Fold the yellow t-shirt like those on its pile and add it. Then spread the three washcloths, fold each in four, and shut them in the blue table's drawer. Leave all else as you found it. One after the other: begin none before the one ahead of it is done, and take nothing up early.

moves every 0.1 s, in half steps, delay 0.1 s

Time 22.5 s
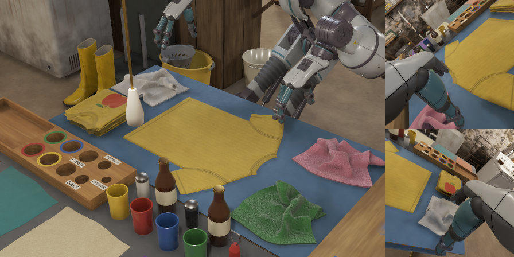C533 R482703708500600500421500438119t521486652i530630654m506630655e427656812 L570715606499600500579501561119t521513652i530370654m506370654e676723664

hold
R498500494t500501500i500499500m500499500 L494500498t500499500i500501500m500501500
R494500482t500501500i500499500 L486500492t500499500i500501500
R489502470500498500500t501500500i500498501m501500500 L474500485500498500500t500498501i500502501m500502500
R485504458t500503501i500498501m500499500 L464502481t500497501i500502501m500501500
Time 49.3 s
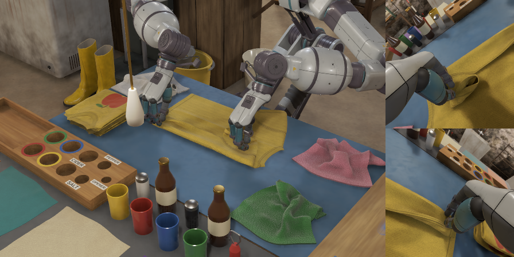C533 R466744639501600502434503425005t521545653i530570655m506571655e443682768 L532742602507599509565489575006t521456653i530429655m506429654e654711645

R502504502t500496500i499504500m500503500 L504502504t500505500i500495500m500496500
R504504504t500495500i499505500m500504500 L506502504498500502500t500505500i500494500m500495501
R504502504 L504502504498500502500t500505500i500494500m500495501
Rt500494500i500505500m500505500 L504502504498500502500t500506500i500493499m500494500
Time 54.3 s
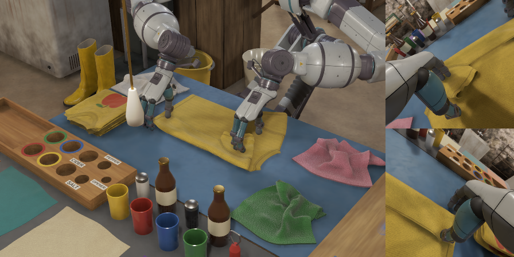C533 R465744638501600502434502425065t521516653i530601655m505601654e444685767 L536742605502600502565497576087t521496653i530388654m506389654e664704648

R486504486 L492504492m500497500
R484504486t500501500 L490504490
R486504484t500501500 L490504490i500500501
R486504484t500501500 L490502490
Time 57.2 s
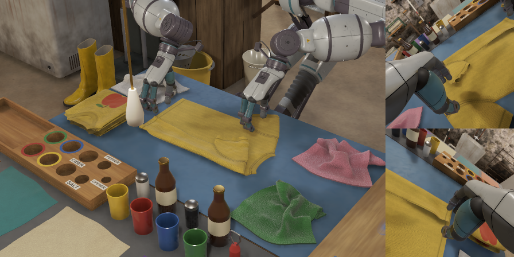C533 R469732646500600499434499425044t521526653i530590654m506592654e439679774 L543731617501600500565500576061t521484654i530404655m506402655e674664651

R519498528t500499500i500500501e492494514 L521494526t500496500i500504500m500506500
R521498526t500501500i500497500m500497500 L521498526t500496500i500505500m500506500
R521498526t500502500i500498500m500499500 L521498526t500496500i500504500m500505500
R519502526t501510498i500494498m500497499 L521500528502500500500t500496500i500505500m500506500
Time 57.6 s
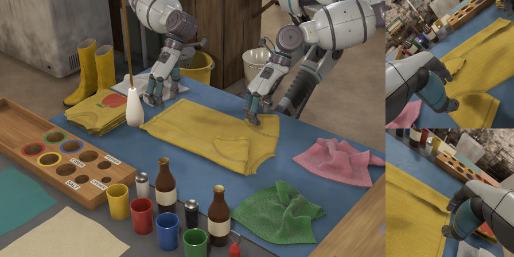C533 R472732652500600499434499425041t521527653i530588655m506589654e438679777 L546730622500600500565500576051t522479654i530409655m506408655e676651654

R519504528t500501500i500497500m500498500 L521502528t500495500
R519504528t500502500i500496500m500496500 L521504528t500495500i500505500m500505500
R521504526t499500501i500498501m500496501 L521506528t500495500
R521506528i500496500m500496500e496498510 L521508530t500494500i500505500m500505500
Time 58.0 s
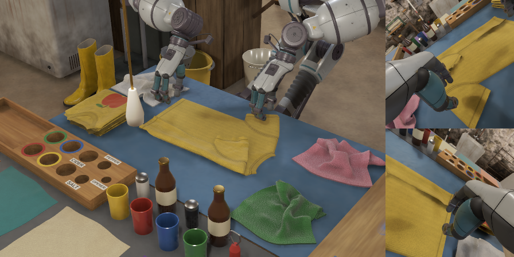C533 R477732659500600499434499425032t522532653i530583654m506585654e436680780 L551731629500600500565500576038t522473654i530415655m506415655e679640660

R521510528t500503500m500495500e496498510 L521510530t500494500
R521510528t500504500i500496500m500495500 L521510530t500494500i500505500m500505500
R521514530i500498500m500496500 L521512532t500494500i500503500
R519514528t500503500i500497500m500496500 L523512531t500494500i500504500m500504500
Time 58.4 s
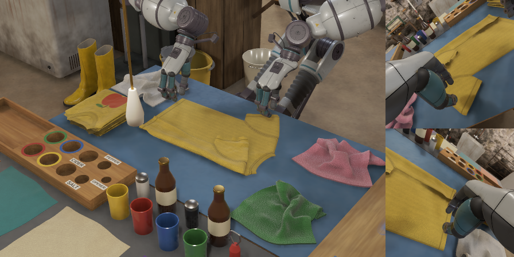C533 R482735665500600499434499425023t522535653i530579654m506580655e434681783 L556733636500600500565500576026t522466654i530420655m506420655e681635663

R519514526t500503500 L521512528t500496499i500503499m500502499
R517510524t500503500i500498500m500498500 L517512524t500490497i500507498m500505498
R514508518t500504499i500497499m500498499e496498508 L514510518t499497500i500502500m500502500
R510506512t501510497i500492498m500496498 L510508514t500494499i500503500m500502500
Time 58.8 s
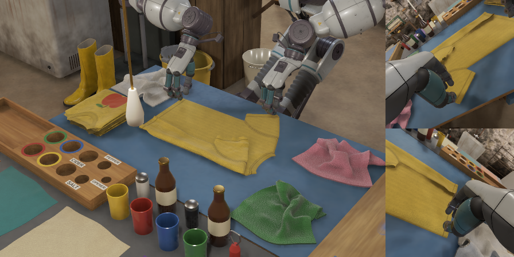C533 R485737671500600499434499425017t522539653i530576654m506577654e434682785 L560735641500600500565500576012t522458652i530426653m506424654e682632666

Rt500501500i500500501m500499500 Lt501489497i500506498m500503499
Rt500501500i500500501 Lt500502500i500499500m500499500
Rt500506499i500497499m500498500 Li500497501
Rt499498501i500502500m500501500
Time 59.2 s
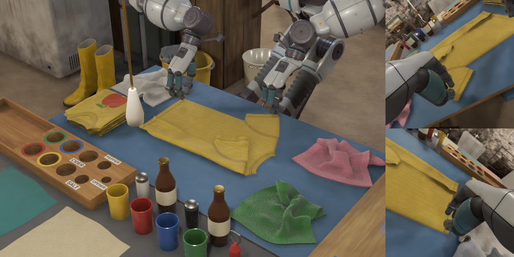C533 R486737671500600499434499425010t522543652i530573654m506575654e433682786 L560736642500600501565499576011t522457652i530426654m506424654e682632667

R500504500 L502504500
R502510502m500502501 L502512500t500501501
R502518504t500497501 L500518500
R502520504502500502500 L498520498
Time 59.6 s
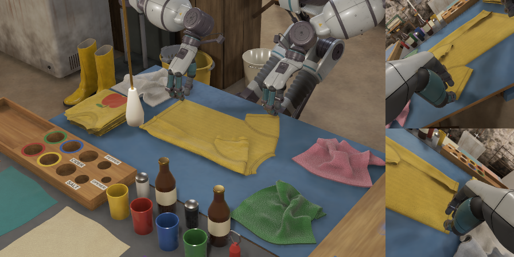C533 R486739672500600499434499425015t521540653i530576655m506576654e433683786 L561738642500600501565499576016t521460653i530424654m506424654e682633666

R502520502 L500518498
R502518502 L500518500498502502500
R502514502 L500516500
L500508500500500500500
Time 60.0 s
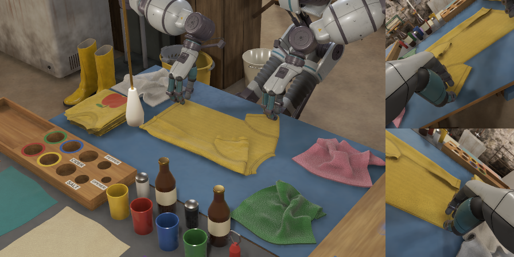C533 R486743672499600500434499425016t521539653i530576655m506576655e434686785 L560742642500600500566500575016t521460653i530424654m506424654e682636664

R500502500
hold
hold
L500502500
R500504500 L500504500
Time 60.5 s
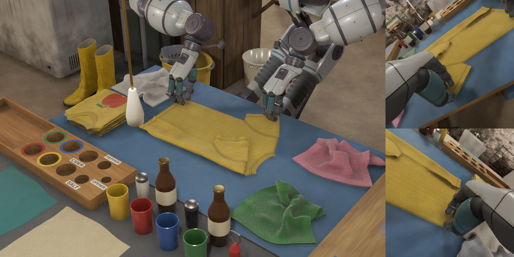C533 R486743672499600500434499425016t521539653i530576655m506576655e434686785 L560742642500600500566500575016t521460653i530424654m506424654e682637664

R500506500 L500504500
R500508500 L500504500
R500506500 L500506500
R500508500 L500506500
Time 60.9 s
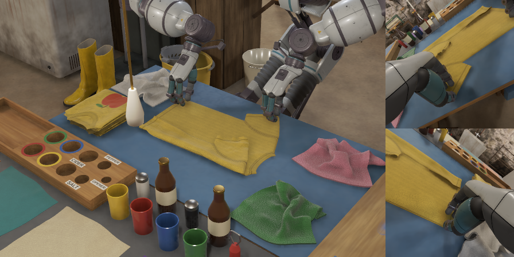C533 R486744672499600500434499425016t521539653i530576654m506576654e434686785 L560743642500600500566500575016t521460653i529425654m506424654e682637664

L500508500
R500508500 Li501499501
Rm500501500 L500506500t500501500m499500501
hold
Li500498500
hold
Rt500501500 Lt500498500i500501500m500501500
R498506498t501507498i500496499m500499499 L500506498t501494498i500504499m501502499
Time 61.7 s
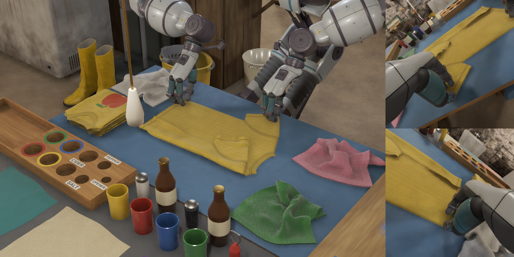C533 R486744672499600500434499425016t521540653i530576654m506576654e434687786 L560743642500600500566501575016t521460653i530425654m505424655e682638664

Rt502515496i500491498m500496499 L498506498t501487496i500509498m501505498
R498508498t502523492i499486495m500493497 L498506496t502479493i499513495m501507497
R498506498t502521492i499486495m500493498 L498506498t502479492i499514495m500507497
R498504498m500494498 L498504498m500505498
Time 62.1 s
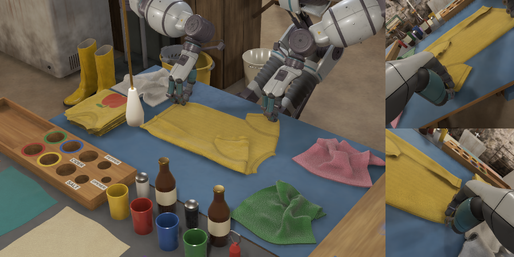C533 R486745672499600500434499425000t523552650i530569653m506572653e434687786 L560743641500600500566500575000t522448650i530433652m506429653e682638663

R496506498t502515494i500489496 L498504498t503487495m500503499
R496506496t502515494i500488496 L496504496t503487495i500511496m500502500
R496506496t502516494m501497499 Lt503486495m500502500
Ri500487495 L498506498i500512496m500502500
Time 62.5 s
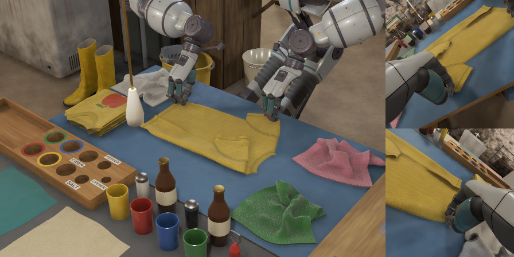C533 R486745671499600500434499425000t522553650i529569653m506568651e434687785 L560744641500600500566500575000t521445649i529433652m506433651e682639663

R498508498m500497499 Lt503485494m500503499
Rt502517493m500496499
Lt503484494i500512495m500503499
Ri499487495
Li499513495
Lt503484493m500503499
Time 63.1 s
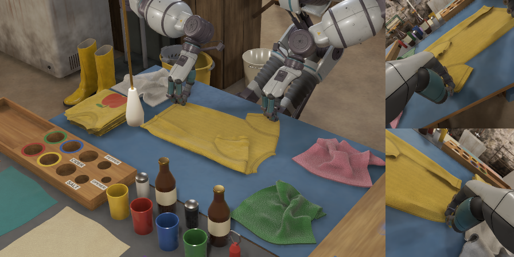C533 R485745671499600499434499425000t521554650i530568653m506567652e434687785 L560743641500600500566500575000t521445650i530434653m506435651e682639663

Rt503517493m500496499
Lt504483493
R498502498502500498500 L498496496i500514495
R498494498504500498500t503518493i499487495 L498482494502500498500
R498490498504500496500 L494470494504500496500
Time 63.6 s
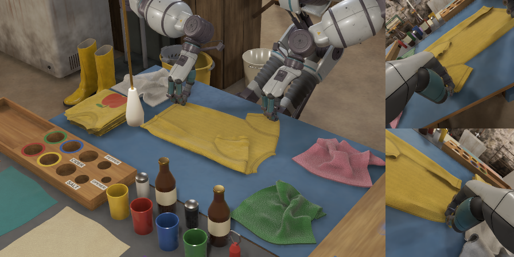C533 R485745671500600500434500424000t521554650i530568653m506567653e434687785 L559742640500600500566500575000t521445650i530433654m506436652e682638663

R498488498504500496500i500486495m500496498 L492462492504500496500t503483493i499515494m500503499
R496486496504498496500m500495498 L490460488504498496500
R496486494504498496500t503518493 L488460486504498496500t503482493
R494488494504500494500i499487494 L488466486504500496500m501504499
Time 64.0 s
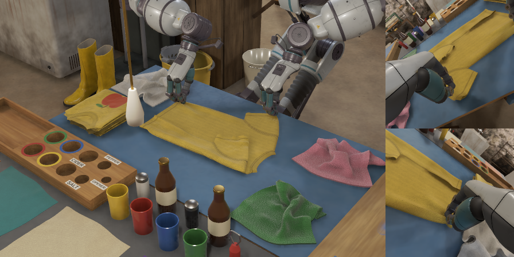C533 R485742671503600503435504424000t521556650i531567653m506566653e434685785 L558734639503600503565496576000t521445650i530434654m506436652e680634664

Ri498486494m501495498
Rt503517493 L498494498t503481492i499516493
Lm500504498
Ri500485494 Lt503484493i498514494
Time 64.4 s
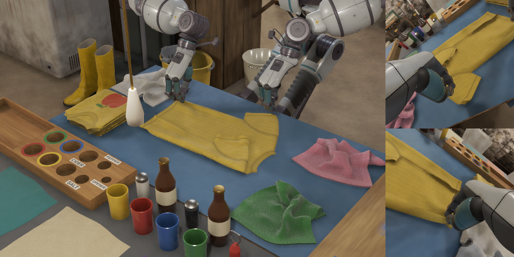C533 R484741670505600505435507424000t521556650i529567653m506566653e434685784 L557731637504600505565494576000t521445651i531434654m506436652e680633664

L500502500t502491496i498509496m500501499
L500500500t501493497i499507497m500501500
R500500500m500494497 L502500504t501500499i501502499m500497501
L504502506498500502500t500509501i501495501m500493502
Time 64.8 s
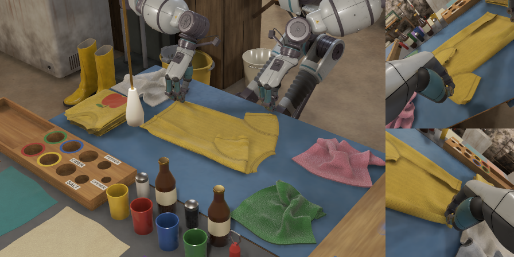C533 R484741670505600505435507424000t521556650i530567654m506566653e434685784 L557731637504600505565494576000t521446651i530434654m506436653e680633664

L504504508t500513502i500491502m500491502
Rt504518492i499485494 L504506510496500502500i500493501m500494501
L504510510496500502500t500509501i500493500m500494500
L504512508498500504500t500504501i500497500
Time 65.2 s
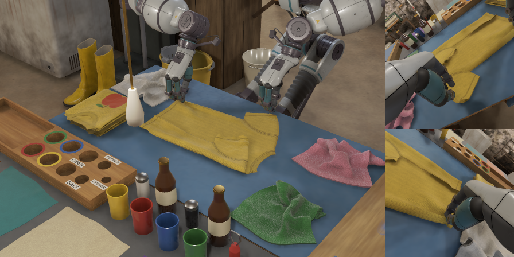C533 R484741670505600505435507424000t520556650i530567654m506566653e434685784 L557732639502600502565497576011t521458653i531426655m506428654e681633665

L504514506498500504500t500505500i500495500m500494500
L504516506t500502500i500498500m500497500
L502520506498500502500t500505500i500495500m500495500
L502524504m500496500
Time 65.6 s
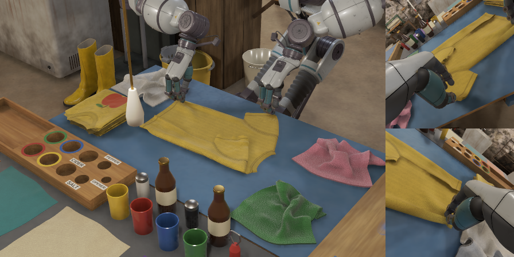C533 R484741670505600505435507424000t520556650i530567654m506566653e434685785 L558735640500600501565499576020t521463653i531422655m506422654e682634665

L500528504t501503500i499497499
L500528502
L500522502
L502514502
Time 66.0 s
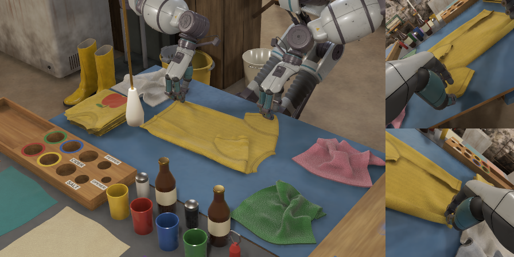C533 R484741670505600505435507424000t520556650i530567654m506566653e434685784 L558741641500600501565500576027t521466653i530418654m506418654e681639662

hold
L500502500
hold
hold
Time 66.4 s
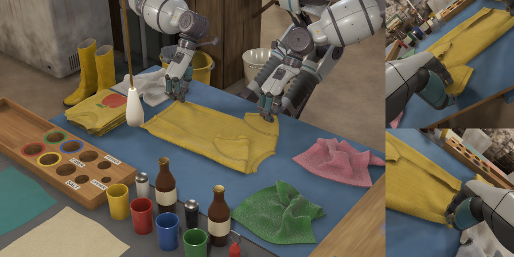C533 R484741670505600505435507424000t520556650i530567654m506566653e434685784 L558742641500600500565500576028t521466653i530418654m506418654e681639662

hold
L500504500
L500506500
L500506500
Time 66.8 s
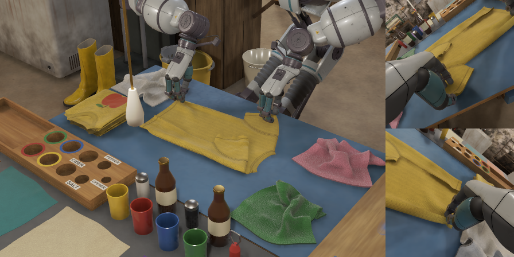C533 R484741670505600505435507424000t520556650i530567654m506566653e434685784 L558743641500600501565500576028t521466653i530418654m506418654e681640662

L500506500
L500506500
L500506500i500500501m500499501
hold
Li500499501
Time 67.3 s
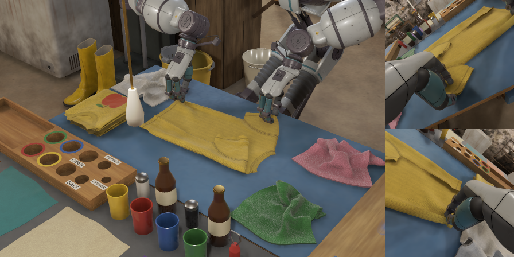C533 R484741670505600505435507424000t520556650i530567654m506566653e434685784 L558743641499600500565500576027t521466653i530419654m506419654e681640662

Lm500498501
Lt500501500i501500500m500499500
L500506500t501494499i500504499m500502499
L498506498t501486497i500509498m500505499
L498506498t502477494i500515496m500507498
L498506498t502479493i500514495m500507498
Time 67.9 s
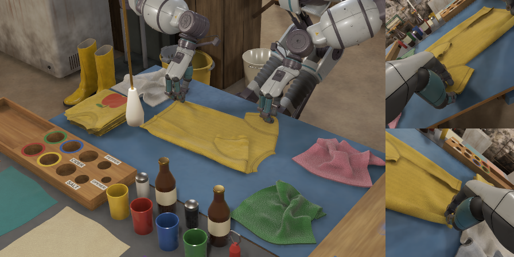C533 R484741670505600505435507424000t520556650i530567654m506566653e434685785 L558743641500600500565500576008t522453650i530427653m506423653e681641661

L498504498t502485494i500511496m500506498
L498502498t501491497i499507498m500505499
L498504498i499507498
L498504496t502492498i499509498m500503500
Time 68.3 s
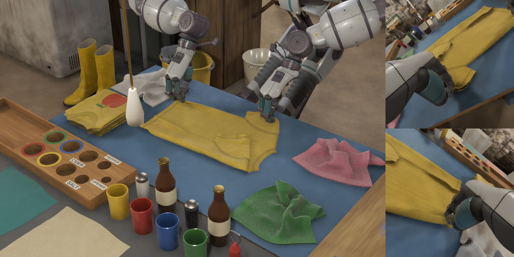C533 R484741670505600505435507424000t520556650i530567654m506566653e434685784 L557744640500600500565500576000t522445648i529432651m506430651e681642661

Lt502490497i500510497m500503500
L498506496i500511497m500503500
Lt502488496i500511496m500503500
L498506496i500511496m500503500
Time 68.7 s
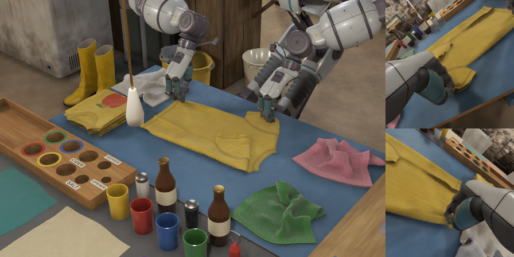C533 R484741670505600505435507424000t520556650i530567654m506566653e434685784 L557744640500600500565500576000t521446649i530433652m506433651e681642660

L498508496t503486495i500511496m500503500
L498506496i499512496
Lm500503499
Lt503485494i499513495
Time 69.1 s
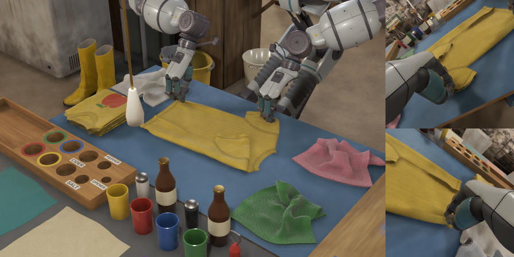C533 R484741670505600505435507424000t520556650i530567654m506566653e434685784 L557744639500600500565500576000t521445649i529434653m506436651e680643660

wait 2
L500508500
hold
Lt503484494
hold
L500500498i499513495m500502500
L498488498500500498500m500503499
L496478496502500496500i499515494
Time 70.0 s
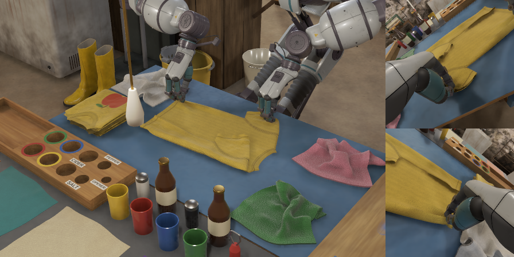C533 R484741670505600505435507424000t520556650i530567654m506566653e434685784 L557743639500600500565500576000t521444650i529433654m506436652e680642660

L494470494t503484494
R498498500 L492468490504500496500t503484493i500516494m501503499
R498498498 L490466488504500496500
R498498496 L490466486504498496500m501504499
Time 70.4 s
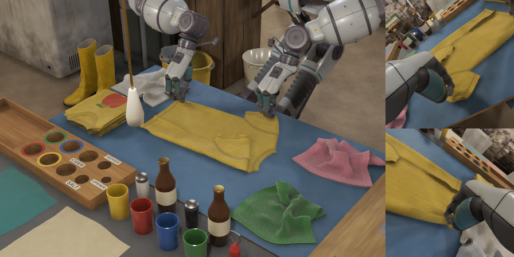C533 R484740670505600505435507424000t520556650i530567654m506566653e434685784 L555737638503600503565496576000t521444650i529433654m506436652e680640661

R500498498502498500500 L492474488504498496500t503483493i500516493
L496488496502500498500
R500500500500500500500 L498498500i499517493m500504498
hold
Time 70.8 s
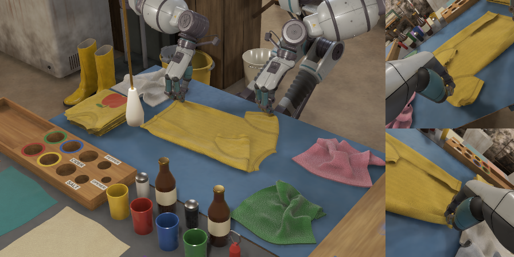C533 R484740670505600506436507424000t520556650i530567654m506566653e434684784 L554732636504600505565493576000t522444650i531434654m506437652e679640660

R500500500 L500500500t502485494i498514494m500503498
Lt502489495i499511495m500501499
L500500502t500499499i499504498m500498501
L500500504498500502500t499511502i500494501m499492503
L502502504i500495501m499494502
L502502504498500502500t499512502i500493501m500492501
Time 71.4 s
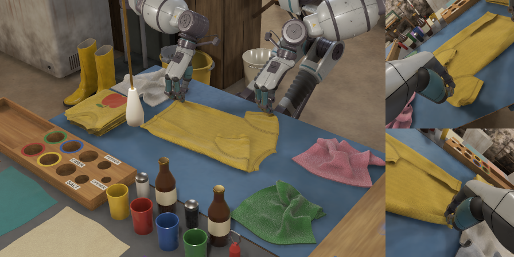C533 R484740670505600506435507424000t520556650i530567654m506566653e434685784 L554732636504600504565494576000t521447651i531432654m506434653e679640660

L500502504496500504500t500505501i500497500m500497500
L500504504t500505500i499496500m500495500
L502506504498502502500t501501500i499498500m500498500
L500506504496502504500t501504500i499496500m500495500
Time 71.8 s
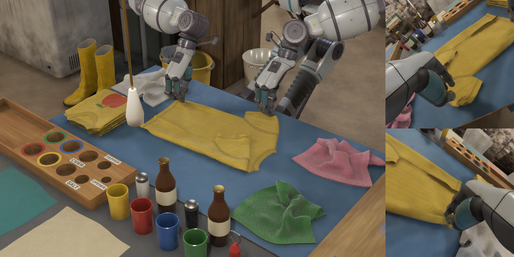C533 R484740670505600506436507424000t520556650i530567654m506566653e434685784 L554733637502600502565497576012t520459653i530426655m506426654e680639661

L500508504t501502500i500499500m500498500
L502510504498500502500t500505500i500496500m500495500
L502510504498500502500t500501501i500499500m500499501
L500510504496500504500t500504501i500496500m500496501
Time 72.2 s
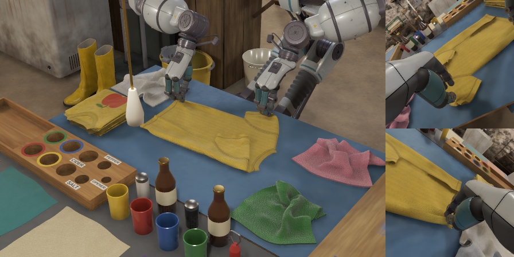C533 R484740670505600506435507424000t520556650i530567654m506566653e434685784 L554735638500600500566501575020t521462653i530422655m506422654e681640661

L500514504t500506501i500494500m500493500
L500520502t500507500i500492500m500492500
L500526500
L500524500m500498500
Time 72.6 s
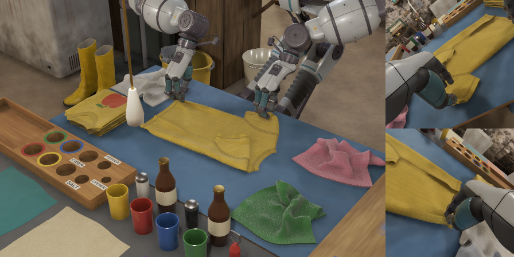C533 R484740670505600506435507424000t520556650i530567654m506566653e434685784 L554738639498600498566503575033t521468654i530415655m506415655e680643660

L500520502
L500512502
hold
hold
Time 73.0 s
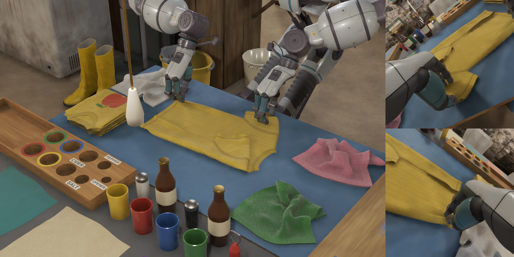C533 R484740670505600506435507424000t520556650i530567654m506566653e434685784 L554742639498600498566503575035t521470653i530414655m505414655e680645659

hold
L500502500
L500506500
L500506500
L500506500
L500506500t501501500
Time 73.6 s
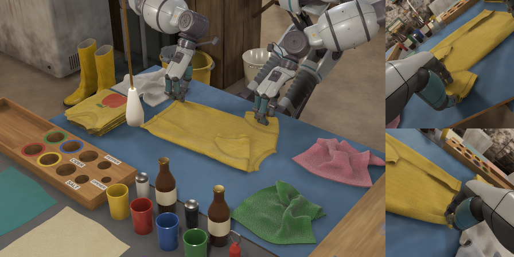C533 R484740670505600506435507424000t520556650i530567654m506566653e434685784 L554743639498600498566503575035t521469653i530414655m505414655e680645659

L500506500
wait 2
L500508500
Li500501500m500501500
L500506498t501499500i500502500
L498506498t501493499i500506499m500503499
L498506496t502484496i500511497m500505498
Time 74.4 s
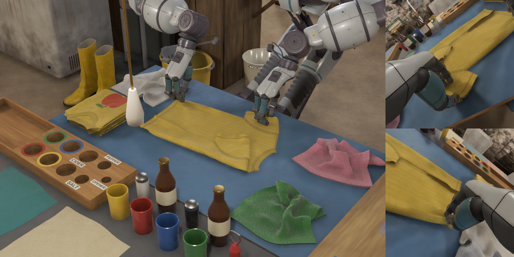C533 R484740670505600506435507424000t520556650i530567654m506566653e434685784 L554743639499600498566502575034t521470653i530415655m506415655e680646659

L496506496t502475493i500516495m501508497
Lt502478494i499514496m501508498
L498504498m500506499
L498502498t501492498i500506499m500505500
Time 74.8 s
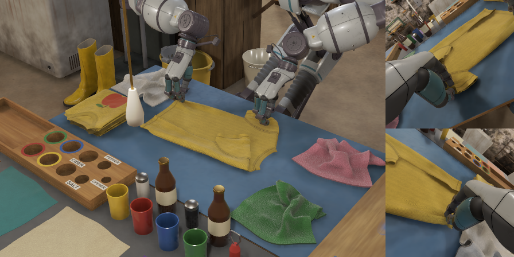C533 R484740670505600506435507424000t520556650i530567654m506566653e434685784 L554744638498600498566502575002t523448648i529429651m506423652e680647658

L498504498t501491497i500507498m500505499
L498506496t501490497i500509498m500505500
L498506496t501489496i500510497m500504499
L496506496t501488496m500504499
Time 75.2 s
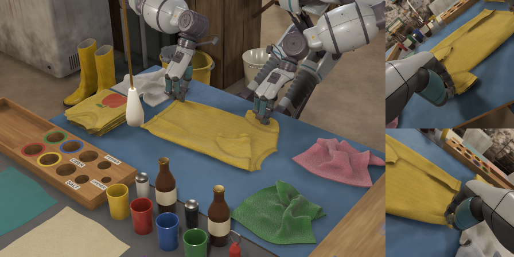C533 R484740670505600506436507424000t520556650i530567654m506566653e434685784 L553744637498600498566503575000t523448649i530429652m506428652e680648658

L496506496t501487496i500511497
Lm500503500
L498506496t501486495i499512496m500503500
L496508496t502485494i499513496m500503500
